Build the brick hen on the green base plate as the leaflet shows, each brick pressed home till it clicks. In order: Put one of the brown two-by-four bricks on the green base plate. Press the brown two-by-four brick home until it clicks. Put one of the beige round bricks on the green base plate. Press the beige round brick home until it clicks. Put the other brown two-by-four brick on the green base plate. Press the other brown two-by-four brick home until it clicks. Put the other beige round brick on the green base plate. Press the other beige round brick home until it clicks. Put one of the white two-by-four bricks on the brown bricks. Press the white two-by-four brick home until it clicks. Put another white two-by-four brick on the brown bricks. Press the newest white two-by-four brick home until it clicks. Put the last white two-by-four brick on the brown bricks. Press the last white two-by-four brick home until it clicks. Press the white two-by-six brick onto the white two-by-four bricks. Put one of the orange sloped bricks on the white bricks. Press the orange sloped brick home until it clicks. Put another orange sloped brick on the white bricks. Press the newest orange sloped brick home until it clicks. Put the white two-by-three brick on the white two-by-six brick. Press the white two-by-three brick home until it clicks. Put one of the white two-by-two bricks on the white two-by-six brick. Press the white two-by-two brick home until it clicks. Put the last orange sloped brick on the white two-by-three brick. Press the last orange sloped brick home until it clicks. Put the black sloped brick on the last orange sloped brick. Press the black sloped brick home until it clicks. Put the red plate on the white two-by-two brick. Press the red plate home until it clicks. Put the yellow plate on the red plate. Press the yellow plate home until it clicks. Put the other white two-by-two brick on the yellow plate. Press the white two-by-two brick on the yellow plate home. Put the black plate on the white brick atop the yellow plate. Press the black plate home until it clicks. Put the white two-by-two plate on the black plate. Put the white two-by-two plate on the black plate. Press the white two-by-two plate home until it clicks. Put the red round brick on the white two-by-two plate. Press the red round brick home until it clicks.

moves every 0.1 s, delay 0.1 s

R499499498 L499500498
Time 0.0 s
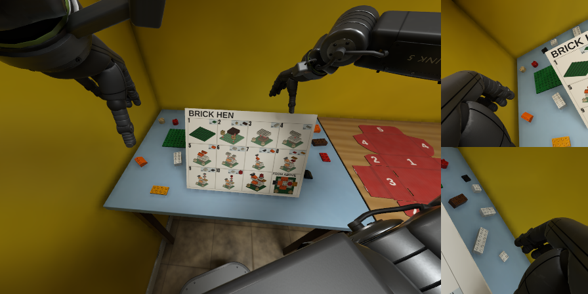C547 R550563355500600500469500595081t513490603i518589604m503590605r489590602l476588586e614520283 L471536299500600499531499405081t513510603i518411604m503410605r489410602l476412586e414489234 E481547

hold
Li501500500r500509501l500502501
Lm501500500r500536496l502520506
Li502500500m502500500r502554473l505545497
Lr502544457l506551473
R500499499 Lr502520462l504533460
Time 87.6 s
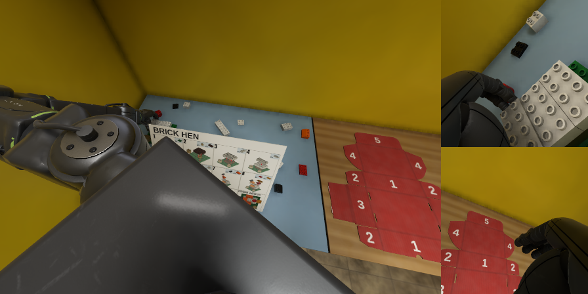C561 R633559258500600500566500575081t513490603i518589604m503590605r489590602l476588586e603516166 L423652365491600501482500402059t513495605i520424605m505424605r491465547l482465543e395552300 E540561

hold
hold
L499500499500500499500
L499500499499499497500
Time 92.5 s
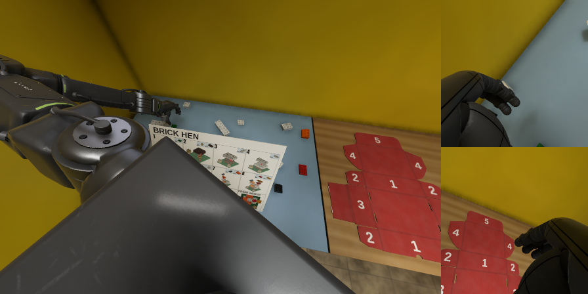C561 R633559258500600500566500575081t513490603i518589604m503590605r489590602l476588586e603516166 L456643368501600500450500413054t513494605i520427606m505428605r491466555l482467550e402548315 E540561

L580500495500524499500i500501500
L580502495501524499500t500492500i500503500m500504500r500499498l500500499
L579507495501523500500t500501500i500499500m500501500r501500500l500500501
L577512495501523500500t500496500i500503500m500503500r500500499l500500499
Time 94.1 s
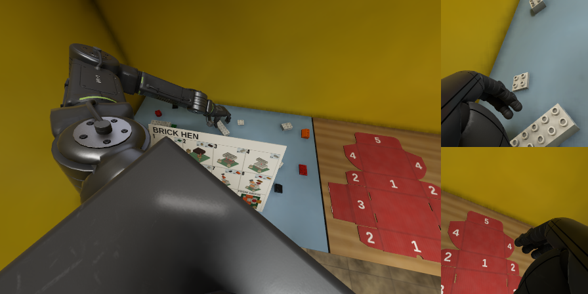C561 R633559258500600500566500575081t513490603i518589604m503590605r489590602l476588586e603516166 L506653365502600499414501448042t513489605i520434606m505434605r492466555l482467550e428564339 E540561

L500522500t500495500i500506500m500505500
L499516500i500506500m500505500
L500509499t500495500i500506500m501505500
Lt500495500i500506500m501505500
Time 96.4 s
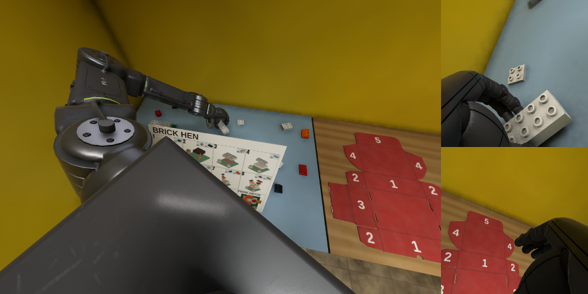C561 R633559258500600500566500575081t513490603i518589604m503590605r489590602l476588586e603516166 L503652366501600500416501446027t513482605i520443606m505442605r492465548l482465543e423562336 E540561

L433474498500481500500
L428483500499479500500
L427488501499478500500
L426493502500478500500
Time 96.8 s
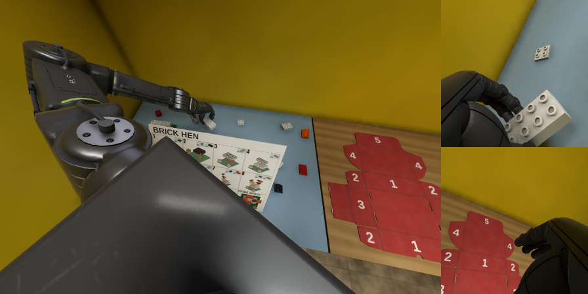C561 R633559258500600500566500575081t513490603i518589604m503590605r489590602l476588586e603516166 L483644366502600500428501430027t513482605i520443606m505442605r491465547l482465543e410554326 E540561

L426495502500478500500
L425497501500478500500e474484463
L425498499499477500500
L425497496499475500500
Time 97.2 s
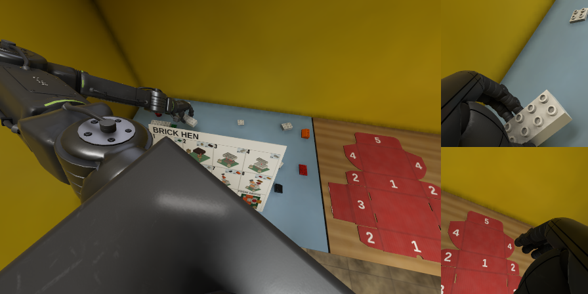C561 R633559258500600500566500575081t513490603i518589604m503590605r489590602l476588586e603516166 L460643367502600500447501415027t513482605i520443606m505442605r491465547l482465543e401548314 E540561

L426496493499474500500
L432494491499474500500
L442495490500477499500
L461505492500484500500
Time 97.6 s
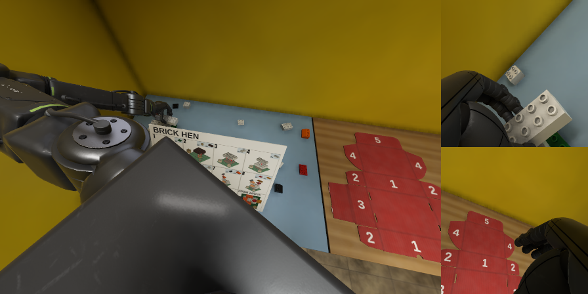C561 R633559258500600500566500575081t513490603i518589604m503590605r489590602l476588586e603516166 L438641366502600499472500404027t513482605i520443606m505442605r491465547l482465543e395544302 E540561

L479516495
L492522498
L498521500500499500500
L500514500
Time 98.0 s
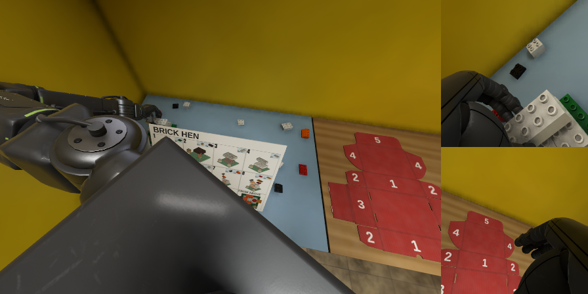C561 R633559258500600500566500575081t513490603i518589604m503590605r489590602l476588586e603516166 L430646365503600500483500401027t513482605i520443606m505442605r491465547l482465543e394549301 E540561

hold
hold
hold
hold
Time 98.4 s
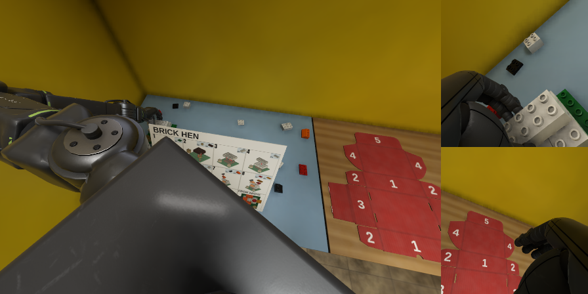C561 R633559258500600500566500575081t513490603i518589604m503590605r489590602l476588586e603516167 L430648365503600500483500401027t513482605i520443606m505443605r491465547l482465543e394550301 E540561

hold
hold
L500501498
hold
L501501496500501500500
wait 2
L500504498
L500506499
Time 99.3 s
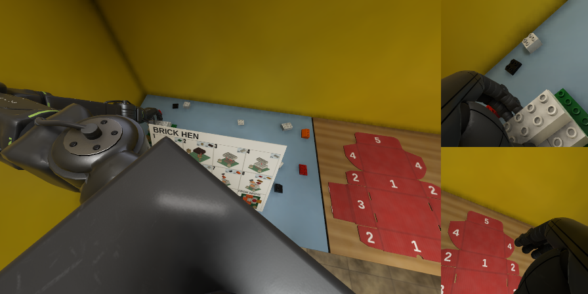C561 R633559258500600500566500575081t513490603i518589604m503590605r489590602l476588586e603516166 L430648364503600500482500402027t513482605i520443606m505443605r491465547l482465543e394550300 E540561

L500506499
hold
hold
hold
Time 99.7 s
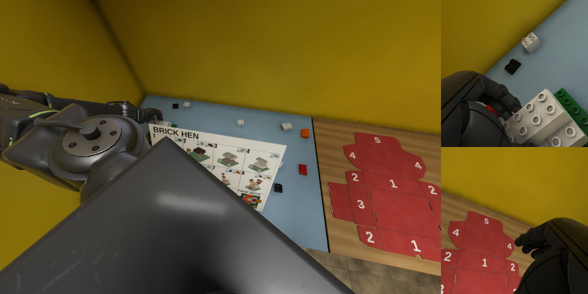C561 R633559258500600500566500575081t513490603i518589604m503590605r489590602l476588586e603516167 L430649365503600500482501402027t513482605i520443606m505443605r491465547l482465543e394551301 E540561

hold
Lt501490498i499506498m500504499
Lt501497500i500502500m500501500
L500502499t500501500i500499500m500499500
L499499499t500502500i500499500m500499500
L499488499t500502500i500498500m500498500
L499476502t500503500i500498500m500498500
L501476513500500501500t500505500i500493500m500494500r500500501l500500501
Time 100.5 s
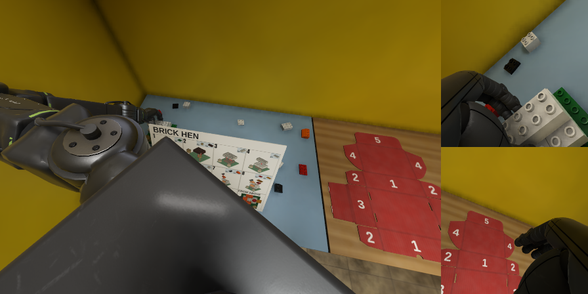C561 R633559258500600500566500575081t513490603i518589604m503590605r489590602l476588586e603516166 L430649364503600500482500402031t513484604i520441606m506440605r491465547l482465543e394550300 E540561

L504485524t500505500i500493500m500494500r500501504l501502502
L505499524t500503500r500501503l501502503
L503509516t500501500r500501506l501502503
L501518507t500499500
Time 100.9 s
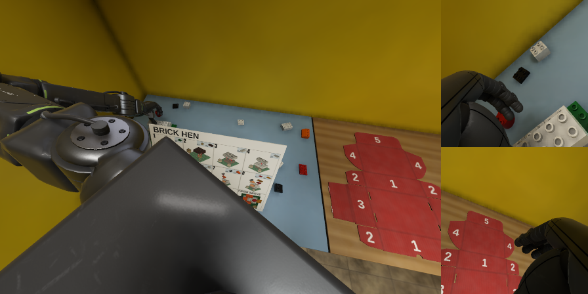C561 R633559258500600500566500575081t513490603i518589604m503590605r489590602l476588586e603516167 L431643370502600499482500402042t513489604i520434606m506434605r491466550l482467545e396546305 E540561

L500523502
L499525499r500500502l500500501
L498526500t501496501l500500501
Lt504497502l500500501
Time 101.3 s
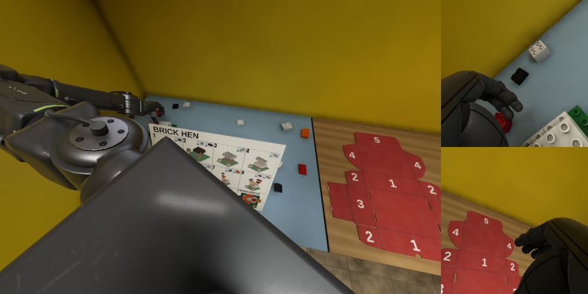C561 R633559259500600501566500575081t513490603i518589604m503590605r489590602l476588586e602517169 L432646373502600499482499402043t508489603i520433606m506434605r491466555l482468548e397548312 E540561

L497505507500500499500m500499500l500500501
Lt508499503l500500501
Lt508499503
Lt508497502l501499501
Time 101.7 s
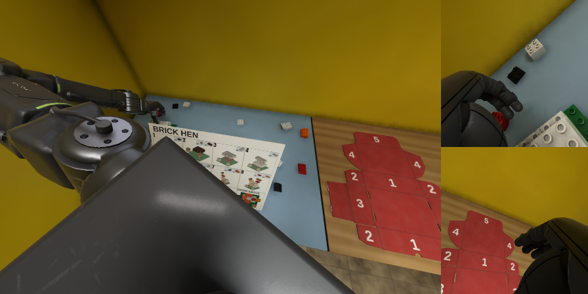C561 R632559259500600500566500575081t513490603i518589604m503590605r489590602l476588586e602516168 L432646373502600495482496402045t509490604i520433606m506433605r491466555l482468549e398546312 E540561

Lt508495501
L499504500t508494501
L498503501t509494500
Lt509494500
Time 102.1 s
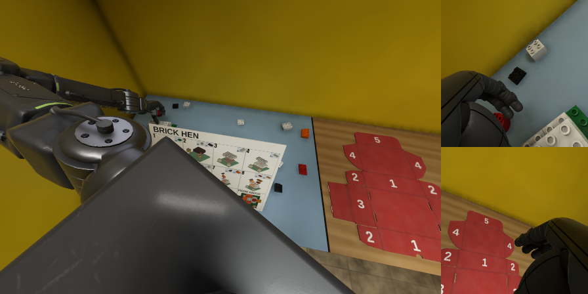C561 R633559258500600500566500575081t513490603i518589604m503590605r489590602l476588586e603516167 L432646372502600496482496402045t510491605i520433606m506433605r491466556l482467550e398546310 E540561

L499502502t509493500
L500501501
L500500501t507492499
L499499500502499501500
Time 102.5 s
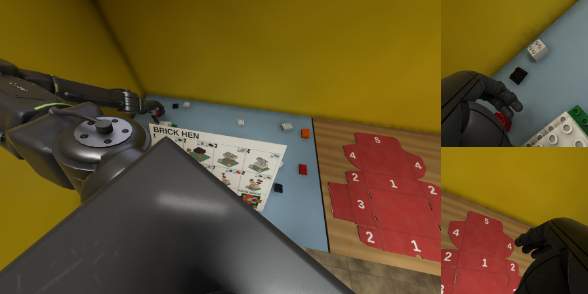C561 R633559258500600500566500575081t513490603i518589604m503590605r489590602l476588586e603516167 L432646372502600496482497402045t514490605i520433606m506433605r491466556l482467550e398546309 E540561

L499495499504499502500
L498488494505499502500t502496499
L497476485t499499500
L496471478503500501500t495503500
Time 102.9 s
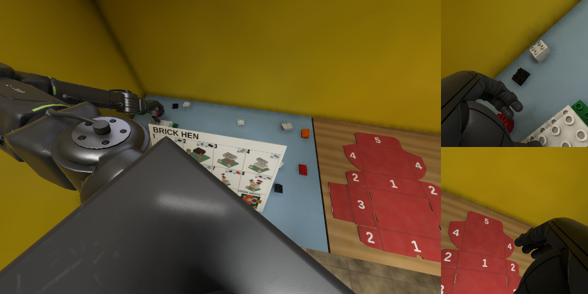C561 R633558258500600500566500575081t513490603i518589604m503590605r489590602l476588586e603516166 L432644371501600500483500402038t519483604i520433606m506433605r491466556l482467550e396545304 E540561

L497476482t494505501
hold
L499495496
Lt499501500
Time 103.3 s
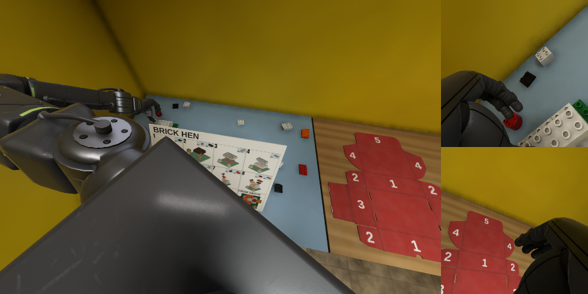C561 R633559258500600500566500575081t513490603i518589604m503590605r489590602l476588586e603516167 L431637367500600502483502402042t513488605i520433606m506433605r491466556l482467550e395542300 E540561

hold
hold
L483505482500489504500t500504500i500496500m500496500
L467511465500478508500t500510500i500490500m500490500
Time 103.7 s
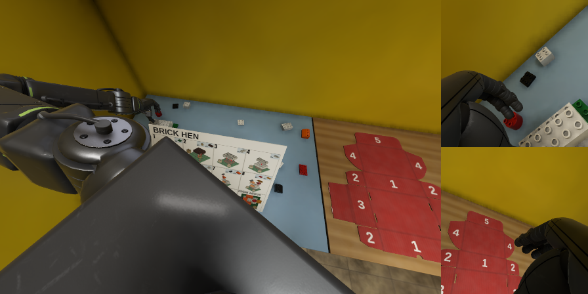C561 R633559258500600500566500575081t513490603i518589604m503590605r489590602l476588586e603516166 L430637366500600502483502401043t513488605i520433606m506433605r491466556l482467550e394542298 E540561

L453516452500469511500t500510500i500490500m500490500
L449517447499466512500
L447518446498464513500
L446518445497464513500
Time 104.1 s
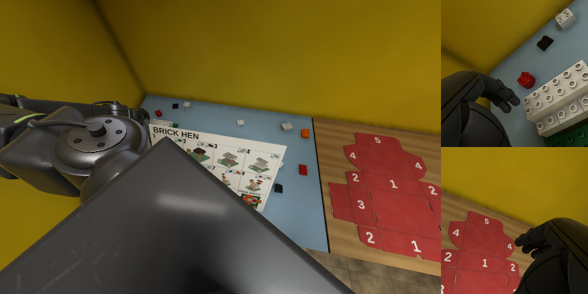C561 R633559258500600500566500575081t513490603i518589604m503590605r489590602l476588586e603516167 L416642353488599500514501401063t513498605i520423606m506423605r491466556l482467550e391545287 E540561

L446518446495464513500
L447518447494465512500
L451516452493468511500e499510490
L457514459493472509500
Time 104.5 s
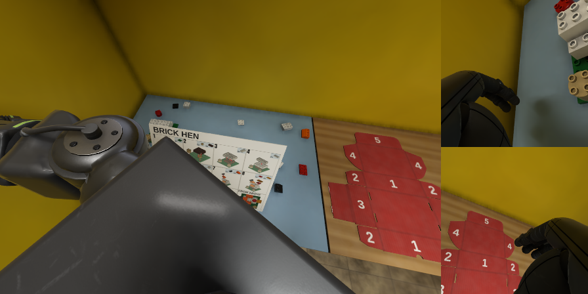C561 R633559258500600500566500575081t513490603i518589604m503590605r489590602l476588586e603516166 L401647338479597490546501411064t513499605i520423606m506422605r491466556l482467550e390547282 E540561

L470509472495481506500
L484505484
hold
hold
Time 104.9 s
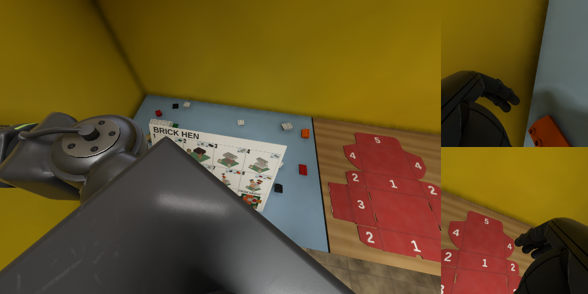C561 R633559258500600500566500575081t513490603i518589604m503590605r489590602l476588586e603516167 L390650328475595480566501425064t513499605i520423606m506422605r491466556l482467550e390549280 E540561

hold
hold
L500508499t500497500i500504500m500505500
L500517499
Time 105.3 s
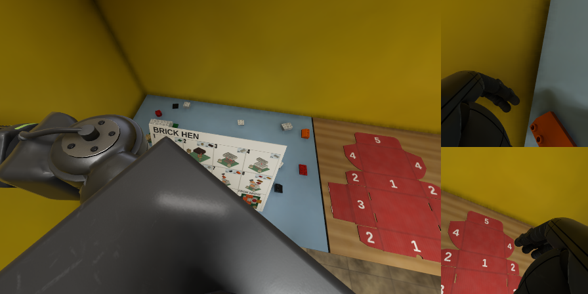C561 R633559258500600500566500575081t513490603i518589604m503590605r489590602l476588586e603516167 L389651327475594479567501426063t513498605i520423606m506423605r491466556l482467550e390550280 E540561

L499523500t500497500m500505500e504503539
L499525500t500497500i500503500m500505500e517489576
L500522499t500497500i500504500m500505500e520486580
L502518498t500497500m500505500e519493562
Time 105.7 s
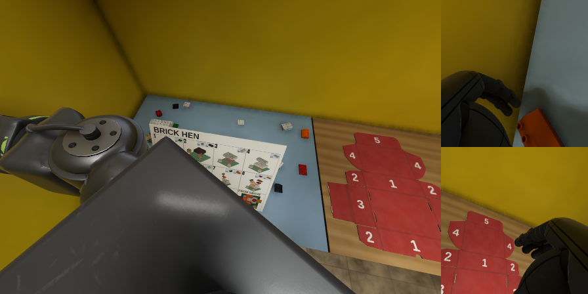C561 R633559258500600500566500575081t513490603i518589604m503590605r489590602l476588586e604516167 L389657328474594479567502425054t513495605i520427606m506429605r491466556l482467550e391550290 E540561

L502511498t500497500i500504500m500505500e512500533
Lt500497500i500504500m500505500e506500515
Lt500496500i500504500m500505500
Lt500501500i500505500m499500500
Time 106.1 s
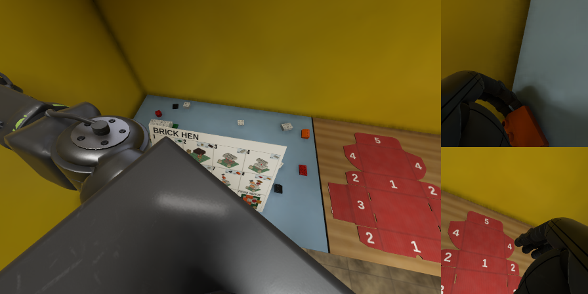C561 R633559258500600500566500575081t513490603i518589604m503590605r489590602l476588586e603516166 L389661327475594479567501426046t513492605i520433606m506435605r491466556l482467550e396548305 E540561

Li500505500m500499500
Li500506500
Lt500495500i500502500m500503500
Lt500489499i499503499m500505499r500500498l500500499
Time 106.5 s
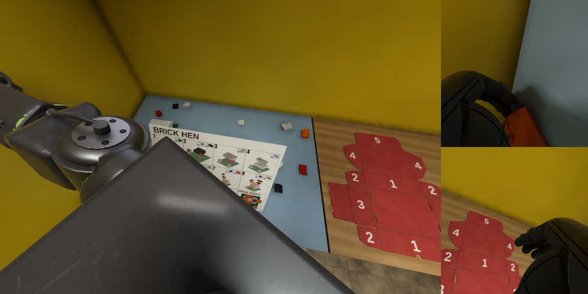C561 R633559258500600500566500575081t513490603i518589604m503590605r489590602l476588586e603516166 L389661327475594479567501426046t513494605i520436606m505434605r491466556l482467550e396548305 E540561

Lt501485499i499504499m500507499l500500498
Lt501487499i499505499r500500497
L500498499t501487499i500507499m500507498l501500498
L500486499r500500498l501500498e498489493
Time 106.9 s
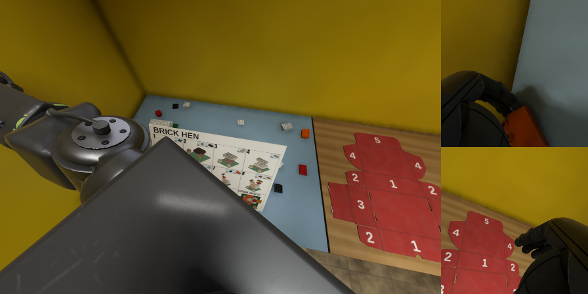C561 R633559258500600500566500575081t513490603i518589604m503590605r489590602l476588586e603516166 L389661327475594479567501426044t513492605i520436605m505436605r491466553l482467548e396548305 E540561

L501471499500502500500r500500498e497473488
L507454503500513500500e496458478
L514442508500526501500r500500498l500500498
L520435512501536501500
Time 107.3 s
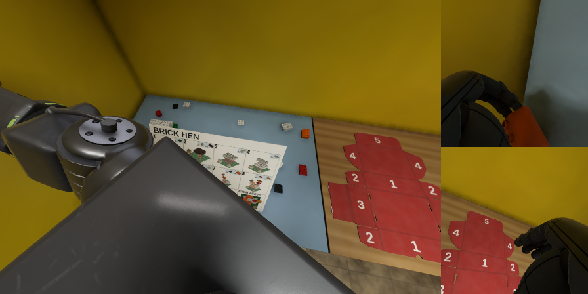C561 R633559258500600500566500575081t513490603i518589604m503590605r489590602l476588586e603516166 L391652327474594480562501422043t513492605i520436605m506436605r492466551l483467546e396542302 E540561

L523432514501541501500
L524431514501543501500r500499498l500499498
L524431514501544501500
L524432514501544500500
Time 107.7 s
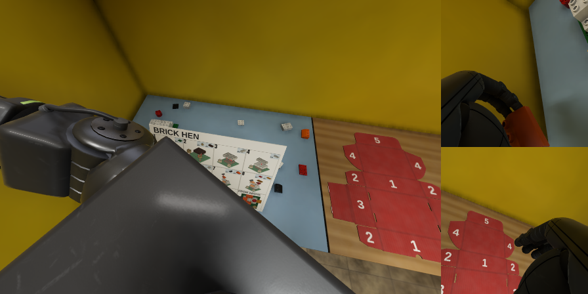C561 R633559258500600500566500575081t513490603i518589604m503590605r489590602l476588586e603516167 L398629333467594495519501402043t513492605i520436605m506436605r492466549l482466543e397520286 E540561

L523433515501543500500e531442464
L520442513501539501500r500499499l500499499e541441494
L517454511500535502500e553441531
L517467510499533501500e558451555
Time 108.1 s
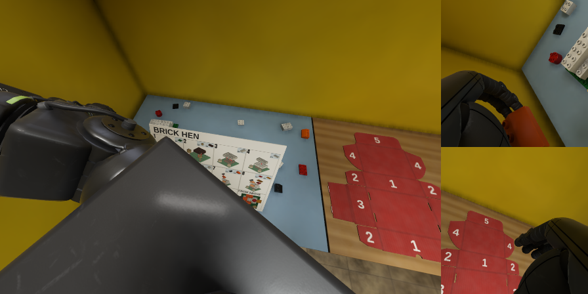C561 R633559258500600500566500575081t513490603i518589604m503590605r489590602l476588586e603516167 L404609338466593511476503403043t513492605i520436605m506436605r492465548l482465542e409500282 E540561

L521481510497536499500e541471546
L524495512497540498500e517492529
L523512512498542499500e495512522
L521526513499543499500
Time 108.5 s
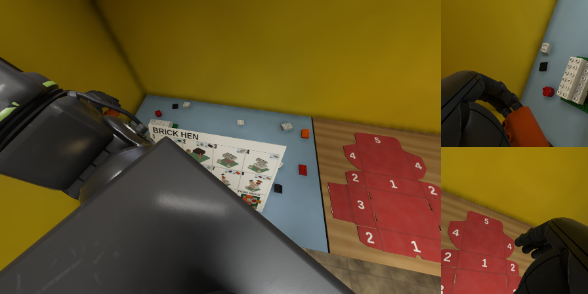C561 R633559258500600500566500575081t513490603i518589604m503590605r489590602l476588586e603516166 L411605342473594522440501420043t513492605i520436605m506436605r492465547l482465542e417494293 E540561

L520538514499543500500
L521545516499543500500
L521549516499542500500
L522551517500542500500
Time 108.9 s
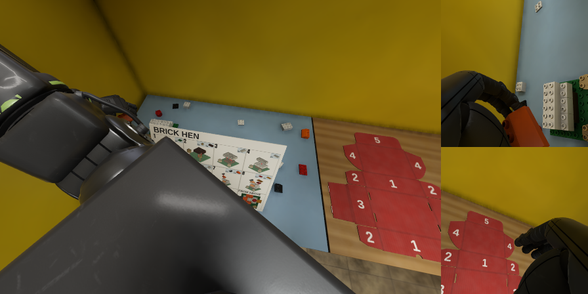C561 R633559258500600500566500575081t513490603i518589604m503590605r489590602l476588586e603516166 L419618348485594531410500456043t513492605i520436605m506436605r492465547l482465542e413506307 E540561

L522550516500542501500
L521549516500541501500e504551547
L518543514500537501500e511545544
L515538511500530500500e512540537
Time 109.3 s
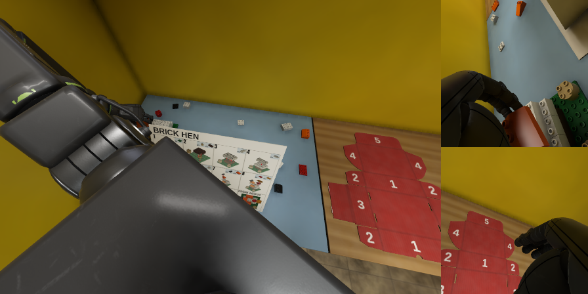C561 R633559258500600500566500575081t513490603i518589604m503590605r489590602l476588586e603516166 L426634353499594534400499500043t513492605i520436605m506436605r492465547l482465542e414521321 E540561

L511534509500520500500e509536527
L506531508e504533518
L503527506
L501521504
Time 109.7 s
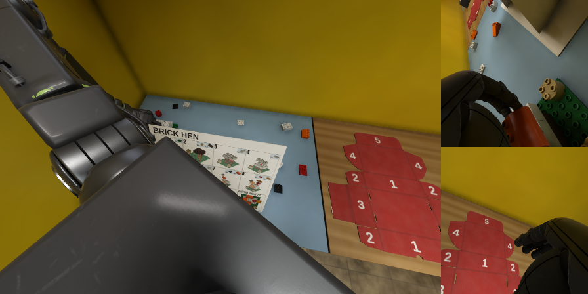C561 R633559258500600500566500575081t513490603i518589604m503590605r489590602l476588586e603516166 L428643355505594533401500517043t513492605i520436605m506436605r492465547l482465542e416530327 E540561

L500513502
hold
hold
hold
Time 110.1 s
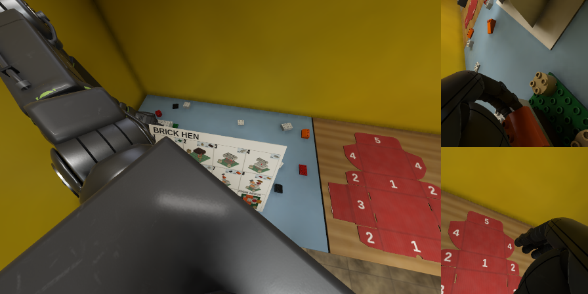C561 R633559258500600500566500575081t513490603i518589604m503590605r489590602l476588586e603516166 L429648357505594533401500517043t513492605i520436605m506436605r492465547l482465542e415536329 E540561

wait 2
Lt502486499r500499499
hold
L500499498
hold
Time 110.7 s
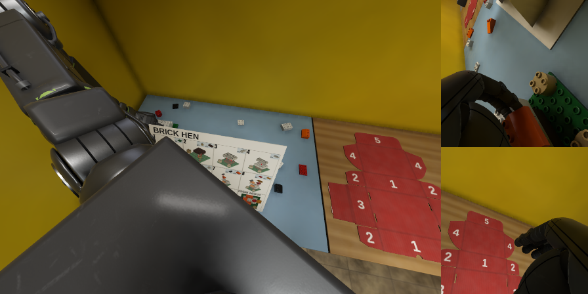C561 R633559258500600500566500575081t513490603i518589604m503590605r489590602l476588586e603516166 L429648357505594533401500517043t514492605i520436605m506436605r492464547l482465542e415536329 E540561

hold
hold
L500499499500501500500
L501499499500502501500
hold
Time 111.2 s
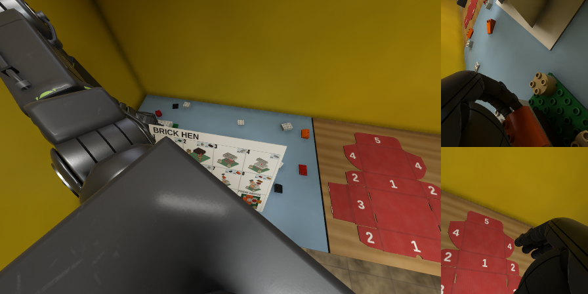C561 R633559258500600500566500575081t513490603i518589604m503590605r489590602l476588586e603516166 L429648356505594533402500518043t514492605i520436605m506436605r492464547l482465542e415536329 E540561

hold
L500501499
L499503499t500487499
L499504499
